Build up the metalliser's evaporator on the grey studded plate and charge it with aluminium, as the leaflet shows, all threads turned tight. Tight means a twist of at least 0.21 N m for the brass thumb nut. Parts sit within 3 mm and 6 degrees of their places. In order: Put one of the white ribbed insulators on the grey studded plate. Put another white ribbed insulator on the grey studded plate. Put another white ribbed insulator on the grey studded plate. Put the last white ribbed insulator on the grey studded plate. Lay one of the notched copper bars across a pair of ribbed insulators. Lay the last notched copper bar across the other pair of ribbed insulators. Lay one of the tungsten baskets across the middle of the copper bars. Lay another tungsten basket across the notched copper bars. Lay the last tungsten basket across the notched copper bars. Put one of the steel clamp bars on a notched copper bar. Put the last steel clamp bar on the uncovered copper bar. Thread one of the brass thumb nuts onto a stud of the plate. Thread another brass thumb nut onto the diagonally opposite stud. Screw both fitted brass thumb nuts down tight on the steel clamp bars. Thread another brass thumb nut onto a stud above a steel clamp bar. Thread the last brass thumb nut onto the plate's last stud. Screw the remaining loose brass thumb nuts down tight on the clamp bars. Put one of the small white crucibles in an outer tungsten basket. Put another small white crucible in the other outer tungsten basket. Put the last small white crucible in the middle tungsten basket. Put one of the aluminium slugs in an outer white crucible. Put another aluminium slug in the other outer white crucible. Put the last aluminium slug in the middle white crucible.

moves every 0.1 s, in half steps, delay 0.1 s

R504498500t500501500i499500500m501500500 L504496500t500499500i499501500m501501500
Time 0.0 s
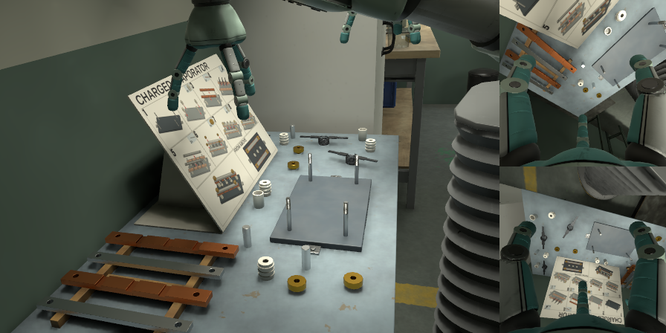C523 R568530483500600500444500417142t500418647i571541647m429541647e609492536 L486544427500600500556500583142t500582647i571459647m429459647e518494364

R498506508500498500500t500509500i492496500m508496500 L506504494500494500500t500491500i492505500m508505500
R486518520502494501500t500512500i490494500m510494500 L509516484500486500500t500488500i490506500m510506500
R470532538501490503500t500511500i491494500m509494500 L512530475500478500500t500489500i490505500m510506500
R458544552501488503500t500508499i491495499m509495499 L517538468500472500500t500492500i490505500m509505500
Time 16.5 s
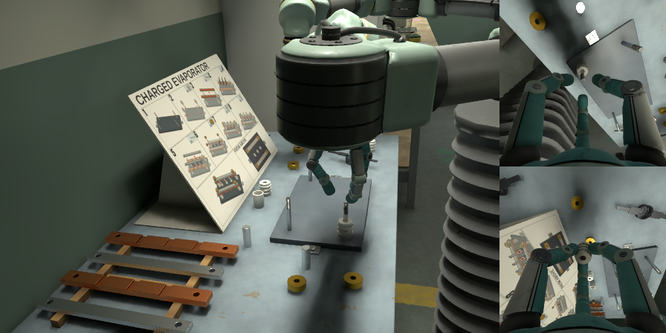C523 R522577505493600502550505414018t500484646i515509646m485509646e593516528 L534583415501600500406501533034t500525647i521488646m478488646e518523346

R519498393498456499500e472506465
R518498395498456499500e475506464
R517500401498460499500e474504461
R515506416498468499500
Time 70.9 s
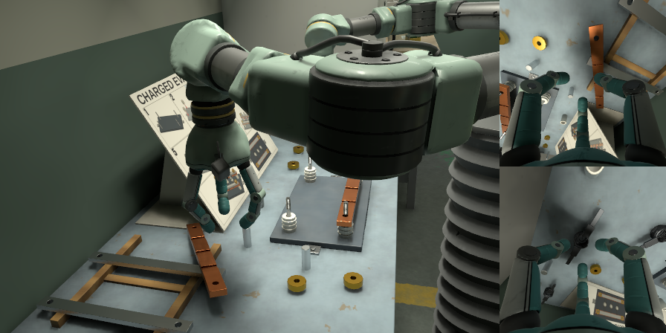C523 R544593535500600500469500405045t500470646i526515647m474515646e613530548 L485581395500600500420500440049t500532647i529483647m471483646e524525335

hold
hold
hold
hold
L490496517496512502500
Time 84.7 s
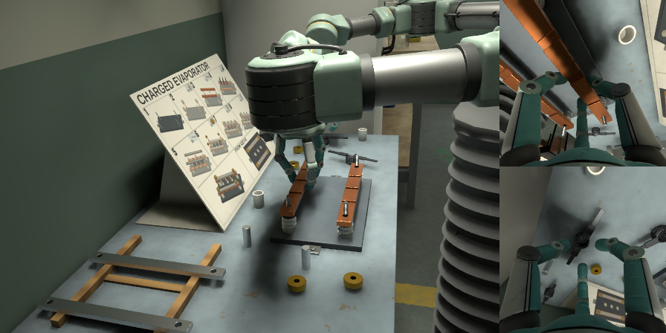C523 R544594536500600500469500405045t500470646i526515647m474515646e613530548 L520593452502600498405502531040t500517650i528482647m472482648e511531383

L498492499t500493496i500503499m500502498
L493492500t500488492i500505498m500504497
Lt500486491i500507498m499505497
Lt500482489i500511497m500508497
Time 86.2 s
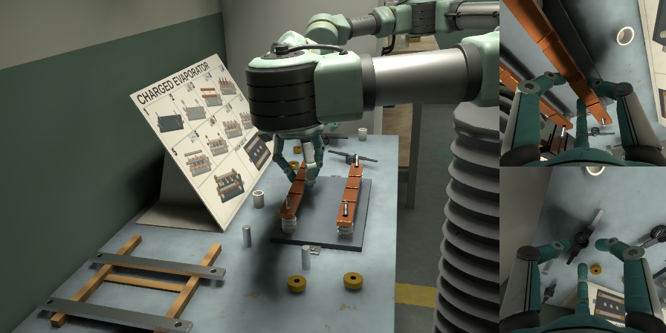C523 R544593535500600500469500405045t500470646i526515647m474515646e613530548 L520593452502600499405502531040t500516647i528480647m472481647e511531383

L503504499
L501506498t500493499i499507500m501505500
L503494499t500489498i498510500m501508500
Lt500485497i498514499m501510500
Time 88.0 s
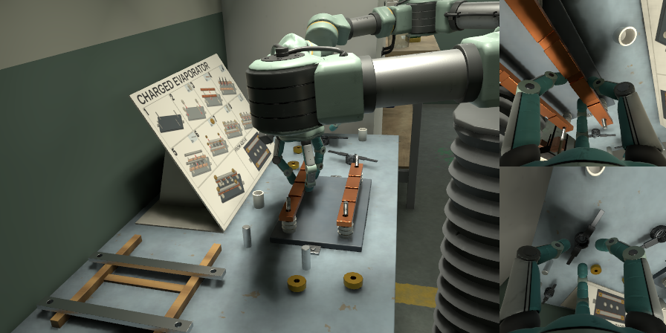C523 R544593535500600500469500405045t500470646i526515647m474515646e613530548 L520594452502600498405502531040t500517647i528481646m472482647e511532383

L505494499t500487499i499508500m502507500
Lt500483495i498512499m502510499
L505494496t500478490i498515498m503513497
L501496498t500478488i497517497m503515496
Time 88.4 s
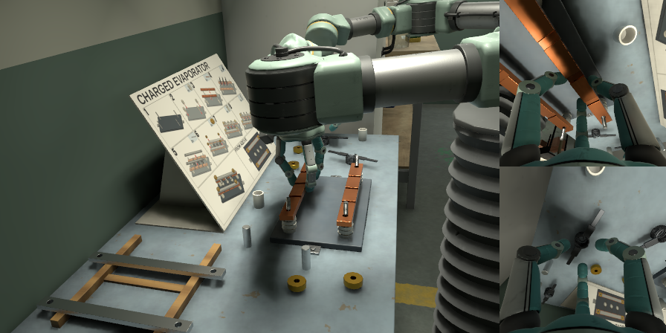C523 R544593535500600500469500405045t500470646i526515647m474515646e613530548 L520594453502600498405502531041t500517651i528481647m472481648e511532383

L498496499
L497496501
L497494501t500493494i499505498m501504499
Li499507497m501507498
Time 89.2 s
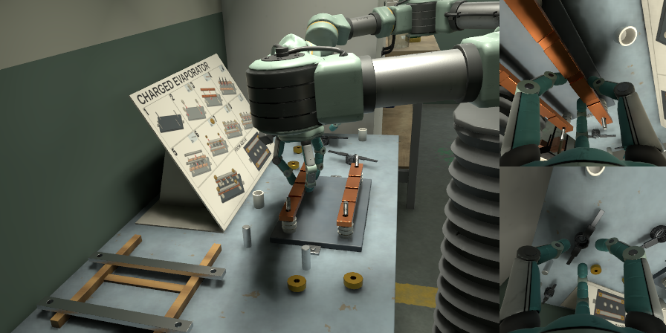C523 R544593535500600500469500405045t500470646i526515647m474515646e613530548 L520594452502600498405502531041t500517647i528481646m472481647e511532383

hold
Lt500493500i499504501m501503500
Lt500489499i499506501m501505500
Lt500488500i499509502m501507501
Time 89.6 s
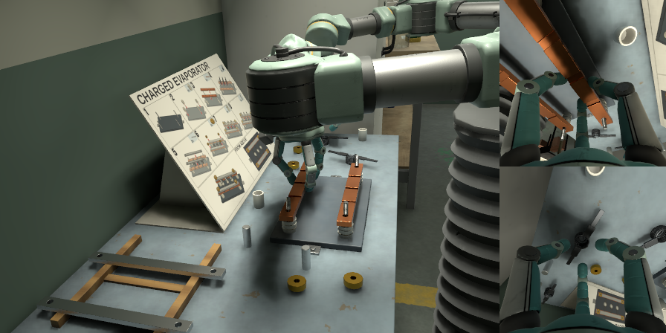C523 R544593535500600500469500405045t500470646i526515647m474515646e613530548 L520594452502600498405502531040t500517647i528481646m472482646e511532383

Lt500484496i498512500m502510500
L503498499t500480491i498516498m503513498
L503500499t500480489i496517496m504516496
L503504499
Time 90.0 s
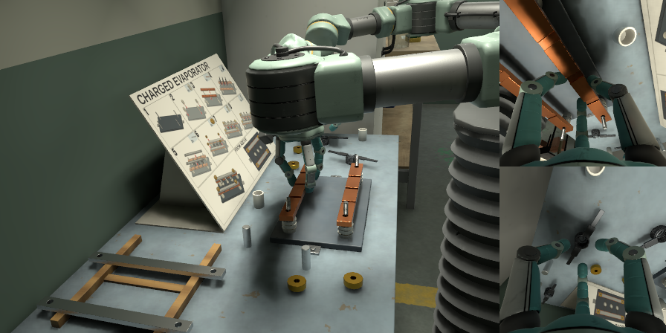C523 R544593535500600500469500405045t500470646i526515647m474515646e613530548 L520594452502600498405502531041t500516651i528481649m471481648e511532383

hold
Lt500493494i501505497m501505497
L503494499i503506497m501506497
Lt500491493i504508497m501508497
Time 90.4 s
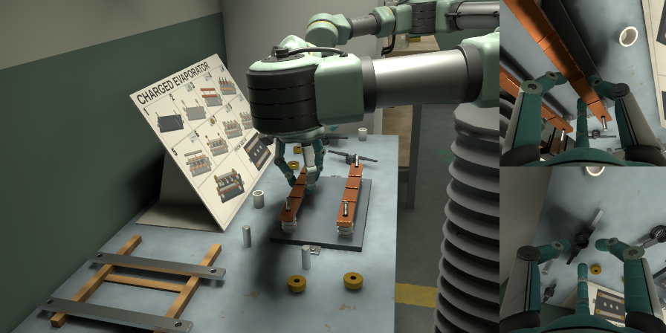C523 R544593535500600500469500405045t500470646i526515647m474515646e613530548 L520595452501600498405502531041t500517649i528481647m471481647e511533383

L501492498500500500500t500484490i502511497m502510497
Lt500479488i501514497m503512497
Lt500478489i499515498m504514497
hold
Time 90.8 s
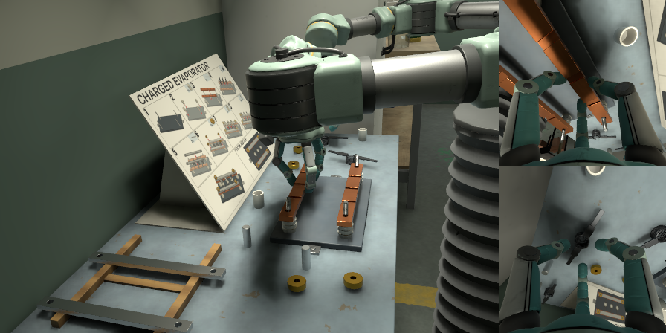C523 R544593535500600500469500405045t500470646i526515647m474515646e613530548 L520595452502600498405502531041t500517647i529481646m472482646e511532383

R503502499 L503496499t500497500i499502501m500502501
R504516498 Lt500499500i500500499m500501500
R504530498 Lt500501499i501499499m499500499
R504538498 L505496499t500502499i503499499m498499499
R501534498 L508496498t500503499i504499500m497499500
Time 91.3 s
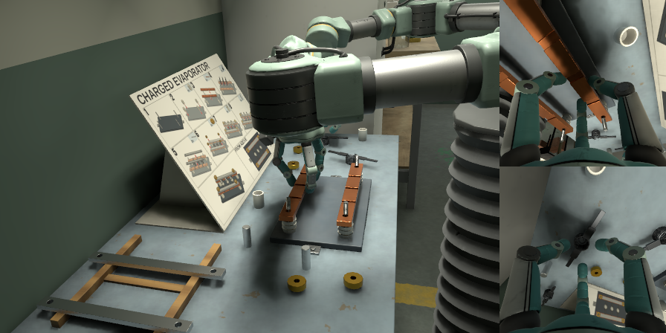C523 R544597535500600500469500405045t500470646i526515647m474515646e613532548 L520595452502600498405502531044t500519647i529480646m471480646e511532383

R501526498 L508496498t500508499i507498500m494497500
R501518498 L506494497t500519499i507498501m493497501
R503508499 L506492497i504499500m496499500
L504484498t500510500i500501501m500502501
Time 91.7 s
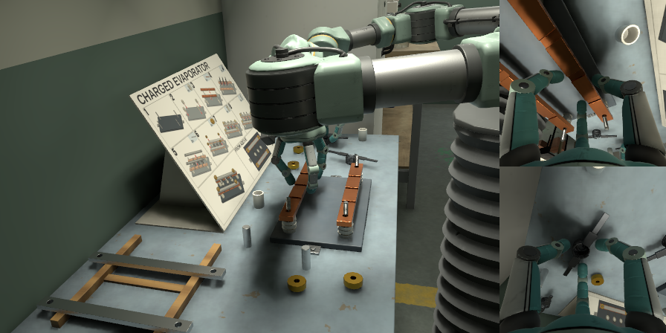C523 R544602535500600500469500405045t500470646i526515647m474515646e613535547 L521594452502600498405502531061t500532646i536478646m465478646e511532383

L504476498t500501500i497503500m503503500
L503464499i495503500m504503500
L503452499i496503500
L503448499
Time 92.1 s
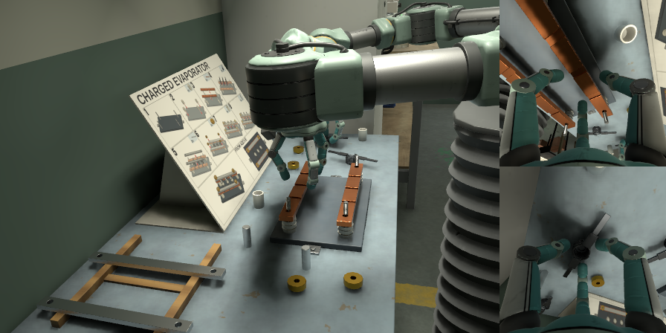C523 R544602535500600500469500405045t500470646i526515647m474515646e613535547 L521591452502600498405502531061t500537646i534480646m467480647e511530383

L503452499m501501500
L501464498
L501478498
hold
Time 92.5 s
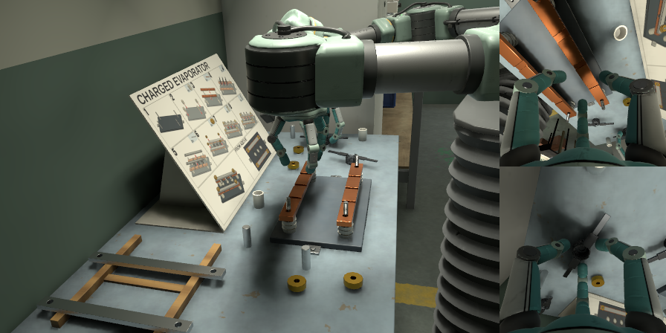C523 R544602535500600500469500405045t500470646i526515647m474515646e613535547 L521583452502600498405502531057t500537646i532482646m468481646e511525383

L503496499
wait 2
Rt500504500i496498500m504498500
hold
Rt500504500i496498500
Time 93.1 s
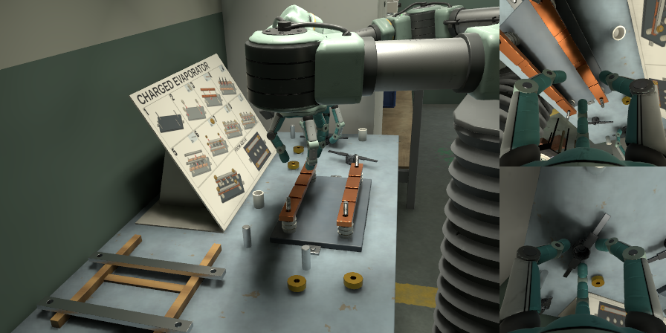C523 R544602535500600500469500405044t500470646i526515647m474515646e613535547 L521582452502600498405502531057t500537646i532482646m468482646e511525383

Rt500504500i496498500m504498500
Rt500504500i496497500m504498500
Rt500502500
Rt500507497i491495496m508495496
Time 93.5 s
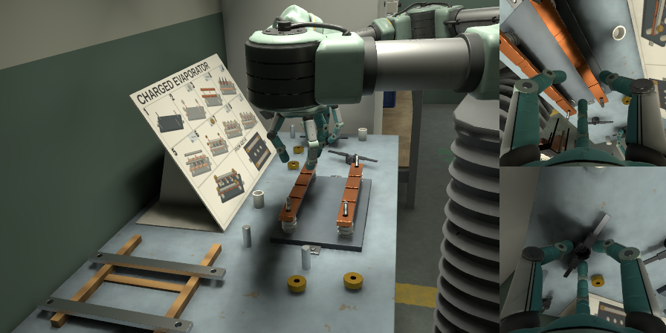C523 R544602535500600500469500405033t500475647i521512647m479512646e613535547 L521582452502600498405502531057t500537646i532482646m468482646e511525383

Rt500516492i480488488m519489489
Rt500523488i474484482m525485483
Ri479485486m521486487
Rt500522489i478484485m522485486
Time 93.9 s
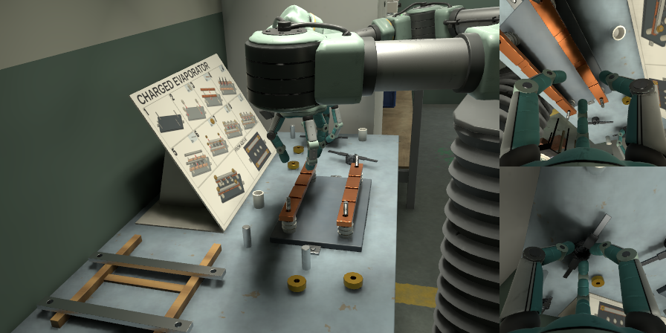C523 R544602535500600500469500405025t500477645i516511644m484511644e613535547 L521582452502600498405502531057t500537646i532482646m468482646e511525383

Rt500523488m522484485
Ri477484484
hold
hold
Ri478483485m521484486
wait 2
R501470498 L495488485502504501500t500496500i496502500m504502500
R503442495 L484480468502508501500
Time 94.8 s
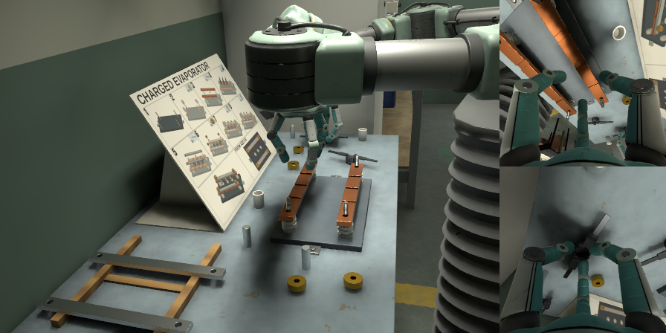C523 R544602535500600500469500405025t500477645i516510644m484510644e613535547 L521582452502600498405502531057t500537646i532482646m468482646e511525383

R504414477i480483485m520483486 L468480440502514501500t500496500i496502500m504503500
R508408451 L458486417502518501500
R507428418t500522489i482484487m519482486 L450494403502522501500t500490497i487508496m513508496
R507456393 L448496400502524501500t500497499i496502499m504502499
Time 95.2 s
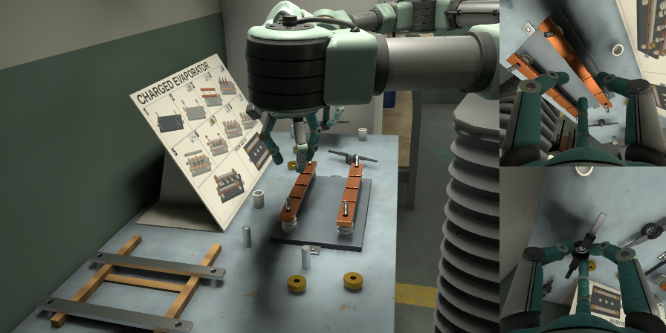C523 R544589531500600500469500405024t500477645i515509644m484511644e613528548 L515580441501600499408501539047t500532646i527484646m473485646e511522373

R509482378 L451498406502524501500t500490497i488507495m513507495
R510492376i483485488m518482487 L455498415502522501500t500504502i506497502m494497502
R511496374 L461498428499518502500
R511498374 L468496440499516502500m492495503
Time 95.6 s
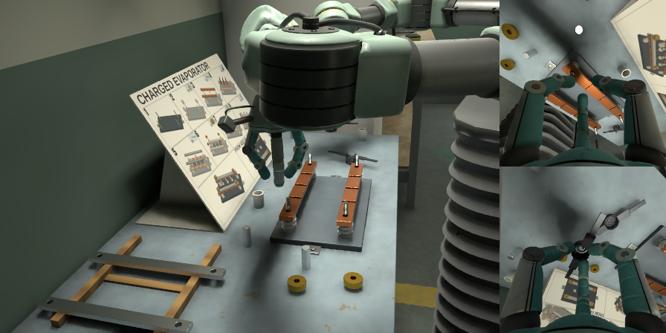C523 R545585509500600501469501405024t500477646i515509644m484511644e608526544 L506580425501600500415500552033t500526645i521488644m480488644e514522356

R504498375 L476496454499512502500
R497498375i484486489m517481487 L484498465500508500500
R484496377497498501500
R474496378 L498496492
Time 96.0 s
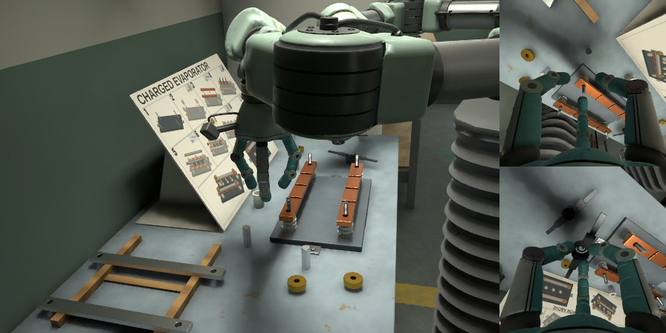C523 R545585487500600501469501405024t500477646i515509644m484510644e598527536 L501580417500600500418500558044t500530647i526485646m474485646e517521348

R466496380 L503496499
R462496383
R461496384i485486490m517481487
R461496384
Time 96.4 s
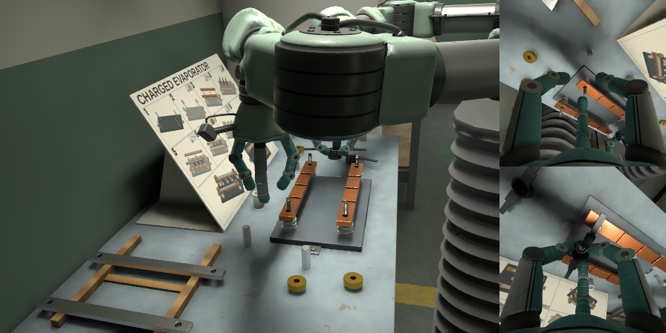C523 R539585466500600500470500405024t500477646i515509644m484510644e586528521 L501580416500600500418500558045t500530647i527485646m474485646e518521347

R465500394
R470506406
R476518430t500523488i486486491m516481488
R485528451
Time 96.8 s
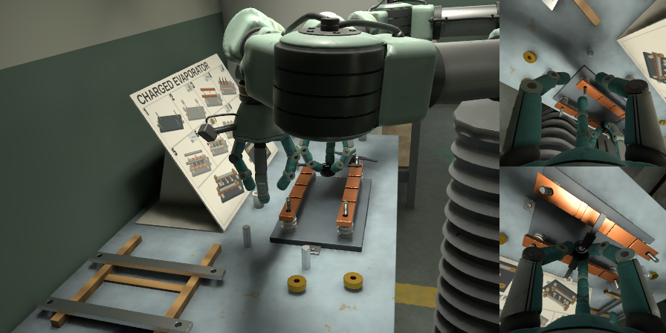C523 R532586447500600500470500405024t500476646i515509644m483510644e578528503 L501580416500600500418500558045t500530647i527485646m474485646e518521347

R494530475
R501524491
R503512499i488486491m515481488
hold
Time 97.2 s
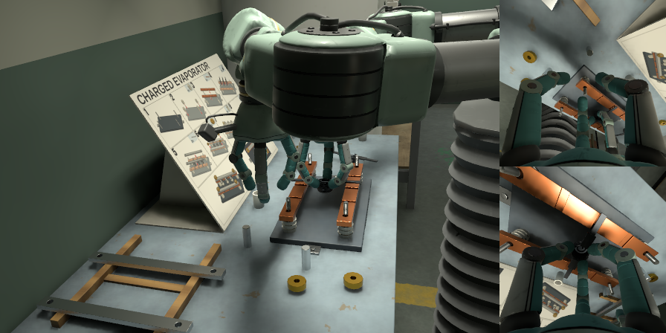C523 R530591442500600500470500405024t500476646i515509644m483510644e575532497 L501580416500600500418500558045t500530647i527485646m474485646e517521348

hold
Rt500523488i489487492
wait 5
Ri490487493m514481489
hold
R503498502
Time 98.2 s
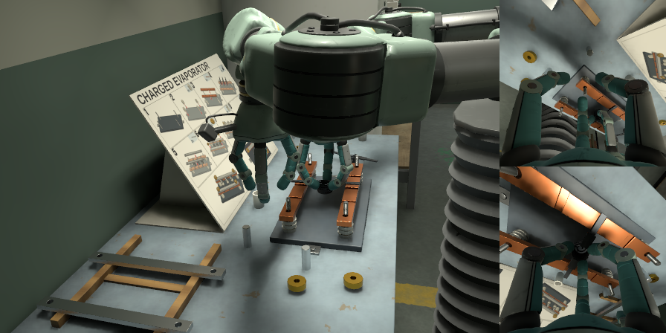C523 R530592442500600500470500405024t500476646i515508644m483509644e576532497 L501580416500600500418500558045t500530647i527485646m474485646e518521348

hold
hold
R504498500502504501500i491487493
R504500500503506499500
R504502500503510499500
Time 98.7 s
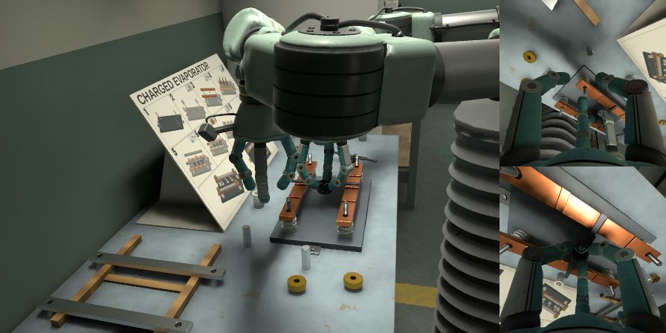C523 R530592443500600500469500405025t500476646i515508644m483509644e576533497 L501580416500600500418500558045t500530647i527485646m474485646e518521348

R504502500501510498500
R504504500
R504504500i492487494m513481489
R504504500
